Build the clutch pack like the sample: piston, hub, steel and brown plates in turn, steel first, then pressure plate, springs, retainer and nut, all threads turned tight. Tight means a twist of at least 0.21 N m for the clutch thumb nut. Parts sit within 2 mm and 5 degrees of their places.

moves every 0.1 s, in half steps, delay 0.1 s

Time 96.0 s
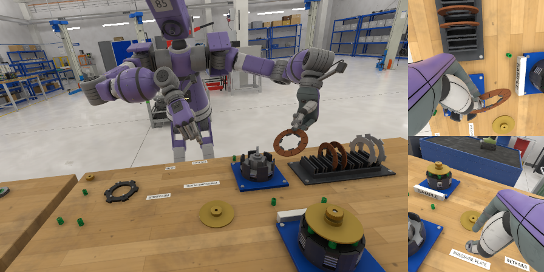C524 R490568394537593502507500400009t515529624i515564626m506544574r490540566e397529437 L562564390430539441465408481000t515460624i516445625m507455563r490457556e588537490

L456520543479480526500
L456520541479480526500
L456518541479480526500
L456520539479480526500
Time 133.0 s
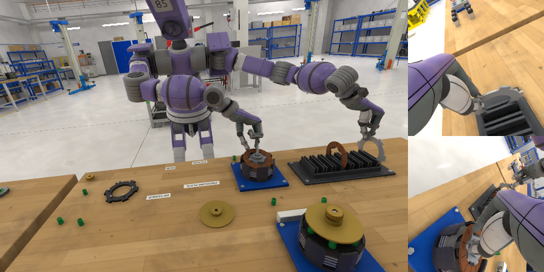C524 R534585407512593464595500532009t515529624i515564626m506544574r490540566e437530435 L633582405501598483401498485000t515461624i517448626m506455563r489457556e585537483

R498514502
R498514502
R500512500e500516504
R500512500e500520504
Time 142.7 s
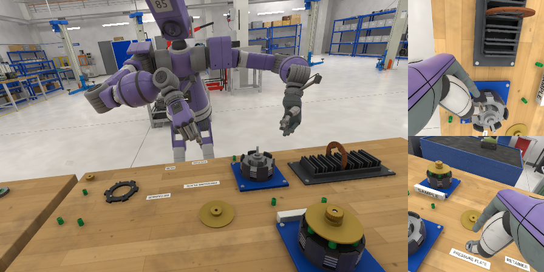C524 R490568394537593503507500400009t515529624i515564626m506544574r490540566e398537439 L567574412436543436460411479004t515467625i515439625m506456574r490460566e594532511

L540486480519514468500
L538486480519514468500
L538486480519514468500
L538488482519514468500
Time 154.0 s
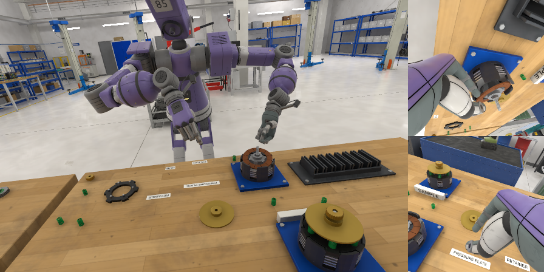C524 R490568394537593503507500400009t515529624i515564626m506544574r490540566e398537439 L547580417444495417511401499004t515467625i516439625m507456571r490460565e596523519

L511476507497504494500m500500502r500500501
L517476506495506490500m499500502
L525474505490514483500
L531476505488520479500m500500501
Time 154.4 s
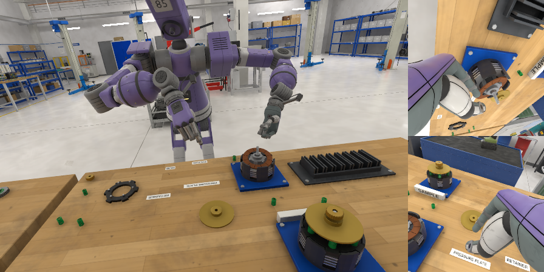C524 R490568394537593503507500400009t515529624i515564626m506544574r490540566e398537439 L550575418439496421504400502004t515467625i516439625m506457573r490460566e595527526

L534478502487524475500m500500501
L532482501487522475500
L530484501487522475500
L530486501487522475500
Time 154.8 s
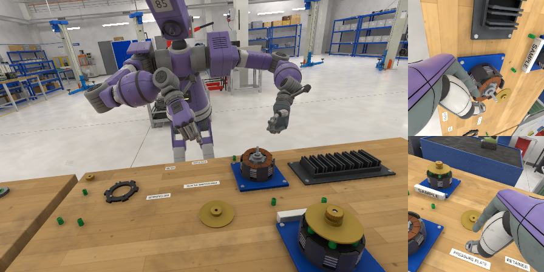C524 R490568394537593503507500400009t515529624i515564626m506544574r490540566e398537439 L556572419426501432487402512004t515467625i516439625m506457574r490460566e594531529

L532484499487522475500
L530484499487522475500
L528486501488522477500
L524488501490518481500
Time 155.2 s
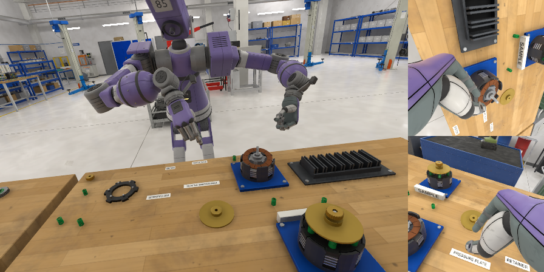C524 R490568394537593503507500400009t515529624i515564626m506544574r490540566e398537439 L562569420417509444473407524004t515467625i516439625m506457574r490460566e594531528

L520490500492514485500
L512494499495510488500
hold
L500500500
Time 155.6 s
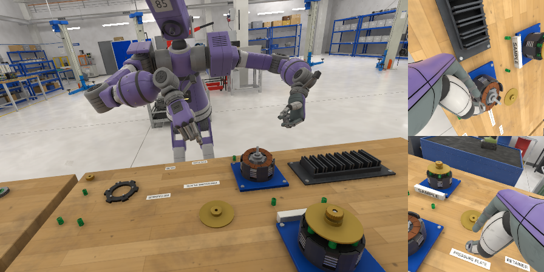C524 R490568394537593503507500400009t515529624i515564626m506544574r490540566e398537439 L565568420414514450468410530004t515467625i516439625m506457574r490460566e594531527

hold
hold
R510502503498494502500 L504500496497506494500
R523504506495484507500 L509498491493512487500
R535508508491476509500 L513498487490518481500
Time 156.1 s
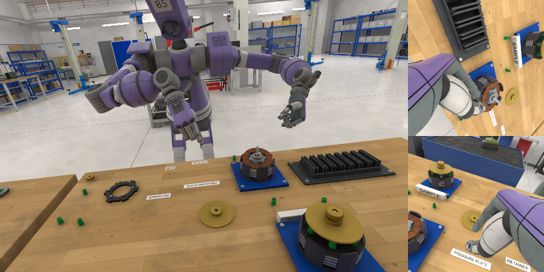C524 R492568395535594503512499401009t515529624i515564626m506544574r490540566e399537438 L566567419413516453465412534004t515467625i516439625m506457574r490460566e594530526

R543510511489470511500 L515498486490520479500
R548510513489468511500 L514498484487522475500
R548510513489466513500 L516496484487522473500
R550512513487464513500 L516496482487524473500
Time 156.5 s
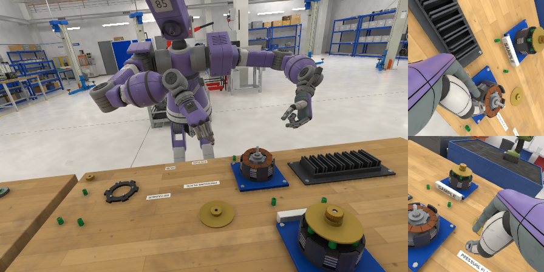C524 R501570397526596503534494406009t515529624i515564626m506544574r490540566e406536436 L569568417411527465458422547004t515467625i516439625m506457574r490460566e596524520

R550510513487464513500 L516496482485524473500
R550510513487466511500e537486490 L516498482485524473500
R550510513489466511500e539484492 L514498484487524473500
R548512515489466513500 L514498484487524473500
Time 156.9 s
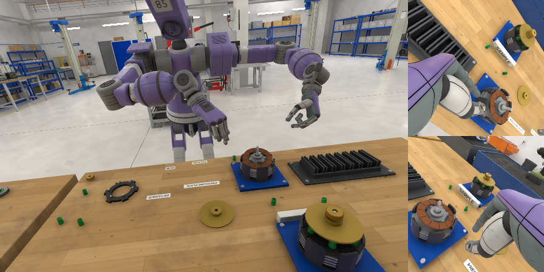C524 R511573400517599500557491419009t515529624i515564626m506544574r490540566e414534434 L572568414412541477454436562004t515467625i516439625m506457574r490460566e596514513

R548510513487466513500 L514496482485524473500
R550512515487464513500 L514498482485524473500
R550510515489464511500 L514496484487524473500
R548510515489466511500 L514496484487524473500
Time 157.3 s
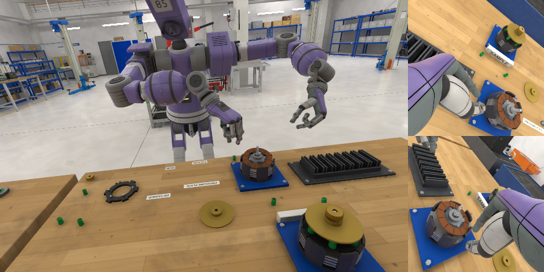C524 R520575402508600495576491436009t515529624i515564626m506544574r490540566e424531434 L575567411418555486455452575004t515467625i516439625m506457574r490460566e595508507

R548512515487466511500 L512496485487524473500
R550512515487464513500 L512498485485524473500
R550512515487464513500 L512498485485526473500
R548512515489466511500e553486506 L514498484487524473500
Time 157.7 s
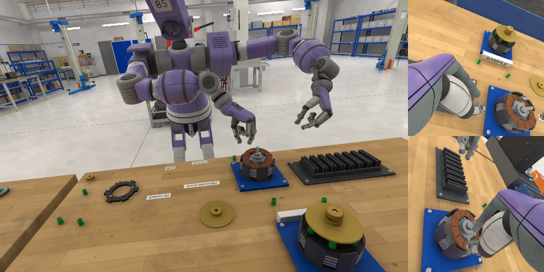C524 R530577405500599488590494458009t515529624i515564626m506544574r490540566e434530434 L578567408428569494462468587004t515467625i516439625m506457574r490460566e594506503

R546514513489466511500 L514496484487524471500
R539512512489472511500 L512496485485524473500
R533512511491476509500 L512498485485524473500
R521518506494486505500 L513498487487524473500
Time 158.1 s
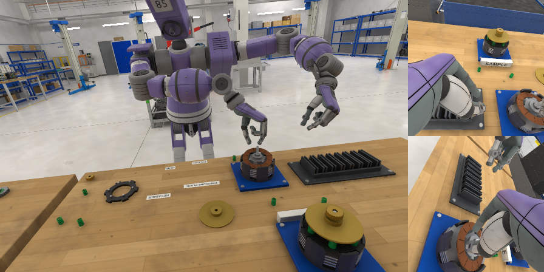C524 R538580407496598480597500478009t515529624i515564626m506544574r490540566e444528436 L581567405441581498473484595004t515467625i516439625m506457574r490460566e593504500

R508526501 L511498487487524473500
R500526500500498500500 L509498487487522475500
R498522502 L509500489488520479500
R500518502 L509498491490516483500
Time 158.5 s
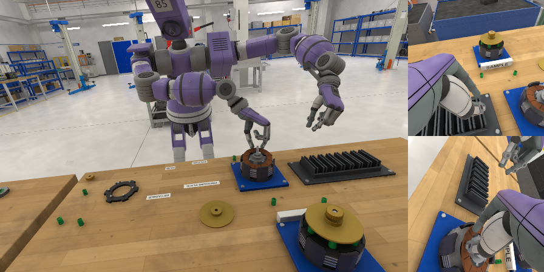C524 R539585407496598480598500481009t515529624i515564626m506544574r490540566e445531437 L584567402456590498487496599004t515467625i516439625m506457574r490460566e593504498

R500516502 L507500493492514485500
R500514502 L503498494495508490500
R500514502
R500512500 L500500500
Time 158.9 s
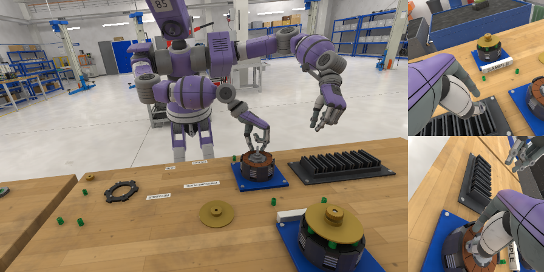C524 R539588407496598480598500481010t515529624i515564626m506544574r490540566e446533438 L585567401462593497494501600004t515467625i516439625m506457574r490460566e593504497

R500510500
R500496500
R500478500
R500456498
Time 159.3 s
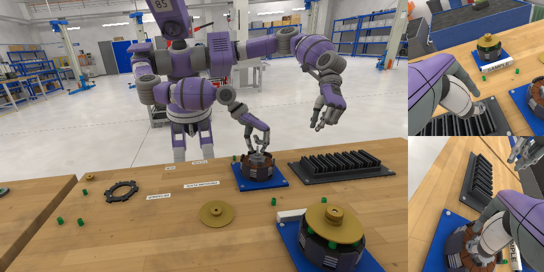C524 R539587407496598480598500481010t515529624i515564626m506544574r490540566e445532438 L585567401462593497493501600004t515467625i516439625m506457574r490460566e593504497

R500442498
R500442500e497462492
R500448502
R500470500
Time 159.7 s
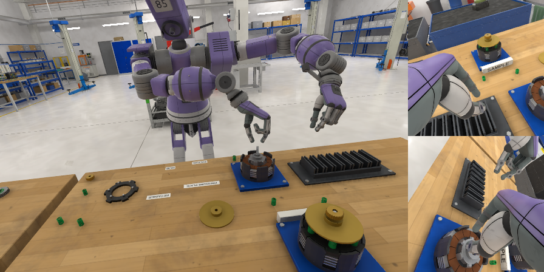C524 R539576407496598479598500481010t515529624i515564626m506544574r490540566e445526436 L585567401462593497493501600004t515467625i516439625m506457574r490460566e593504497

hold
hold
hold
L502498502
L507496505
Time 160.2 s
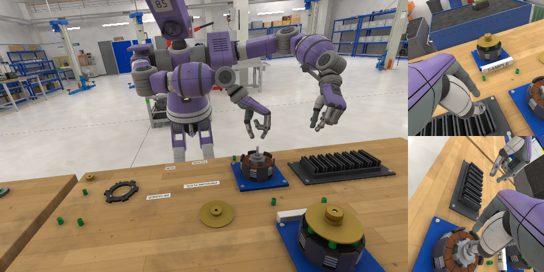C524 R539575407496598480598500481010t515529624i515564626m506544574r490540566e445525436 L585567401462593497493501600004t515467625i516439625m506457574r490460566e593504497

L515494510500498498500
L522490516500496498500
L527486523500494498500
L529486527502494498500
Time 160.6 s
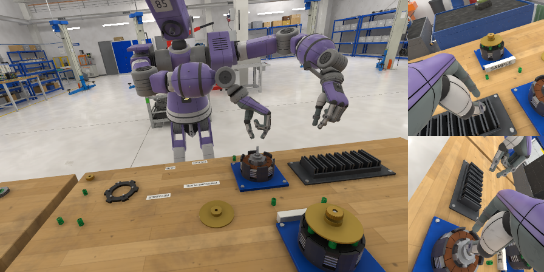C524 R539575407496598480598500481010t515529624i515564626m506544574r490540566e445525436 L589565404463593496491501600004t515467625i516439625m506457574r490460566e594505501

L532488533502494498500e504506536
L532490535502494500500e504508538
L530494535502492502500e506520538
R500498500 L526498535502492502500e504530538
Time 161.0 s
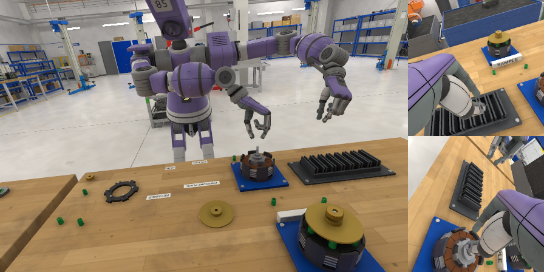C524 R539575407496598480598500481010t515529624i515564626m506544574r490540566e445525436 L595563411464593495486500599004t515467625i516439625m506457574r490460566e595507509

L520502534502494502500e504536536
L511508529502496504500e503540530
L500514520502496504500e500544522
L489516511503498506500e499534514
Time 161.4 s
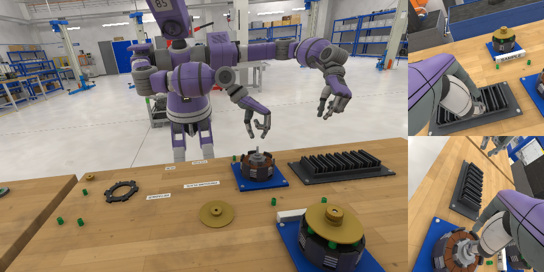C524 R539575407496598480598500481010t515529624i515564626m506544574r490540566e445525436 L598565417462592495482498598004t515467625i516439625m506457574r490460566e596516515

L480512500501500506500e498510504
Re500498502 L471512491500502504500e495562494
R500500500 L462512482500504504500e492582483
L444512466500508504500e488592467
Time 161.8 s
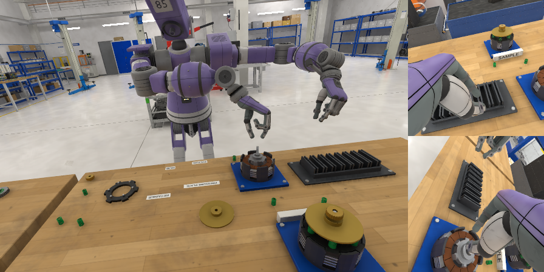C524 R539574407496598480598500481010t515529624i515564626m506544574r490540566e445525436 L596566417459591495481497598004t515467625i516439625m506457574r490460566e596522516

L426508450500512502500e487582449
L426494444498512500500
L439488454498510498500
L450482461498508496500
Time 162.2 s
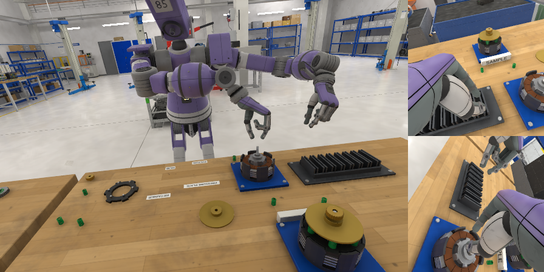C524 R539574407496598480598500481010t515529624i515564626m506544574r490540566e445525436 L582567408458591498489497599004t515467625i516439625m506457574r490460566e593535507

L454482465498506496500
L458480466496506496500
L463482472496506496500e493502469
L471484477498504496500
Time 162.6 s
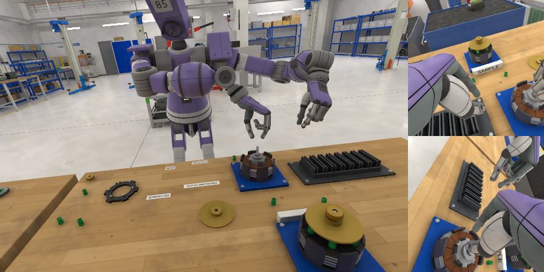C524 R539574407496598480598500481010t515529624i515564626m506544574r490540566e445525436 L573563402461592498494499600004t515467625i516439625m506457574r490460566e591538499

L480486484498504496500
L487492491
hold
hold
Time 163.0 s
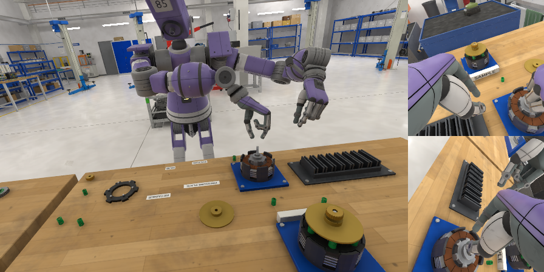C524 R539574407496598480598500481010t515529624i515564626m506544574r490540566e445525436 L570561400463593498495501600004t515467625i516439625m506457574r490460566e590538496

hold
Lt500501500i500499500
Lt500508501i499490502
Lt499523502i498474502
Lt500536500i499463499
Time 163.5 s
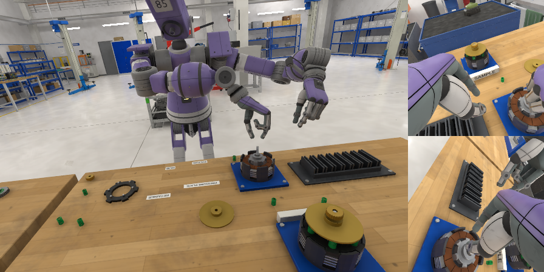C524 R539574407496598480598500481010t515529624i515564626m506544574r490540566e445525436 L570561400462593498495501600018t515476626i515428628m506456574r490460566e590538496

Lt500536497i500467496
Lt501524496
Li501492498
Lt500504499
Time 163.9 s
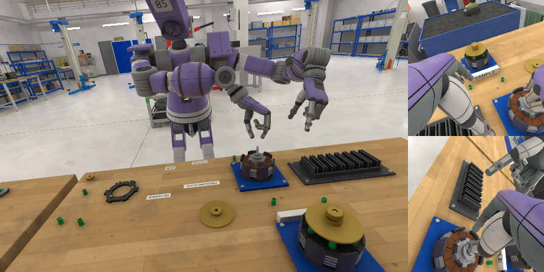C524 R539574407496598480598500481010t515529624i515564626m506544574r490540566e445525436 L570561400462593498495501600070t515511623i515395624m506456574r490460566e590538496

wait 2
Ri500502500
Rt500493502i499510502
Rt500479502i499524502
Rt500468500i499534499
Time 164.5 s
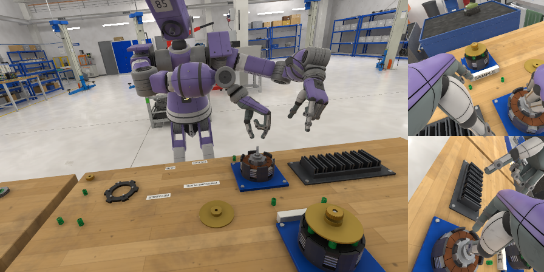C524 R539574407496598480598500481017t515525626i515570627m506544574r490540566e445525436 L570561400462593498495501600072t515512623i515394624m506456574r490460566e590538496

Rt500468497i500527497
Rt500478496i501518496
hold
hold
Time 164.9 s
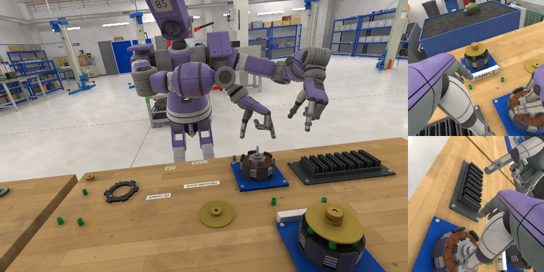C524 R539574407496598480598500481068t515491623i515603624m506544574r490540566e445525436 L570561400462593498495501600072t515512623i515394624m506456574r490460566e590538496

Rt500498500
hold
hold
hold
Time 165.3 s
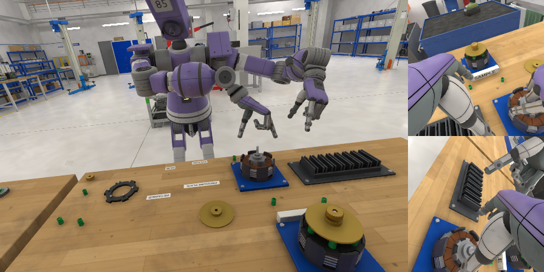C524 R539574407496598480598500481072t515487623i515605624m506544574r490540566e445525436 L570561400462593498495501600072t515512623i515394624m506456574r490460566e590538496

R486486497502504498500 L474506497t500490501i500504501
R465476494504510498500t500503501i500498501 L445514494t500485502i500510502
R434480487505518493500t500508502i500492502 L419520491t500486499i500511501
R410498483507524491500t500511501i500489501 L406522490t500489493i500513497
